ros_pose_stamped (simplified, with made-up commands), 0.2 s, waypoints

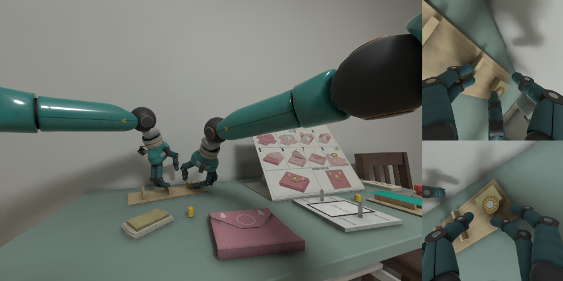R 714 150 40, 52 39 -76, 14 -92 -37, 46, tips 0 -43 145, 12 37 146, -12 2 143. L 712 249 58, 54 -12 -83, 81 -19 56, 65, tips 0 43 142, 12 -41 143, -12 -39 142. Base. Head 9 0. Camera 185 13 190, 99 15 0, 15 -99 0
right_pose: {position: {x: 0.7142, y: 0.1504, z: 0.0404}, orientation: {x: -0.938, y: -0.015, z: -0.282, w: 0.201}}
right_gripper: {position: 0.0456}
right_thumb: {thumb_x: 0.0000, thumb_y: -0.0427, thumb_z: 0.1451}
right_index: {index_x: 0.0115, index_y: 0.0375, index_z: 0.1461}
right_middle: {middle_x: -0.0115, middle_y: 0.0025, middle_z: 0.1431}
left_pose: {position: {x: 0.7123, y: 0.2487, z: 0.0578}, orientation: {x: 0.751, y: 0.593, z: 0.183, w: 0.227}}
left_gripper: {position: 0.0654}
left_thumb: {thumb_x: 0.0000, thumb_y: 0.0426, thumb_z: 0.1418}
left_index: {index_x: 0.0115, index_y: -0.0413, index_z: 0.1432}
left_middle: {middle_x: -0.0115, middle_y: -0.0385, middle_z: 0.1424}
base: {forward: 0.0000, left: 0.0000, turn_left: 0.000}
head: {pan: 0.155, tilt: 0.001}

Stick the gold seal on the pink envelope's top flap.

right_pose: {position: {x: 0.7192, y: 0.1543, z: 0.0318}, orientation: {x: -0.938, y: -0.016, z: -0.285, w: 0.199}}
right_gripper: {position: 0.0455}
right_thumb: {thumb_x: 0.0000, thumb_y: -0.0425, thumb_z: 0.1451}
right_index: {index_x: 0.0115, index_y: 0.0374, index_z: 0.1462}
right_middle: {middle_x: -0.0115, middle_y: 0.0032, middle_z: 0.1428}
left_pose: {position: {x: 0.7135, y: 0.2489, z: 0.0518}, orientation: {x: 0.750, y: 0.593, z: 0.185, w: 0.228}}
left_gripper: {position: 0.0686}
left_thumb: {thumb_x: 0.0000, thumb_y: 0.0423, thumb_z: 0.1412}
left_index: {index_x: 0.0115, index_y: -0.0409, index_z: 0.1432}
left_middle: {middle_x: -0.0115, middle_y: -0.0460, middle_z: 0.1444}
base: {forward: 0.0001, left: 0.0000, turn_left: 0.000}
head: {pan: 0.153, tilt: 0.002}
